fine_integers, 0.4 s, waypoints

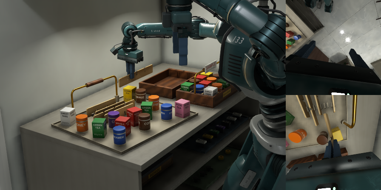R 443 -521 131, 1 -5 -100, 74 -67 4, 4. L 334 269 437, 0 0 -100, 0 100 0, 110. Base. Camera 505 1489 776, -5 -94 -35, -100 7 -3
44266,-52085,13105,28250,12529,-217,372,33423,26884,43669,1,-31412,13,11000,0,0,0

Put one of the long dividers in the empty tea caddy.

33922,-63445,13121,28056,13212,-876,43,33429,26891,43661,0,-31414,3,11000,1,-3,0
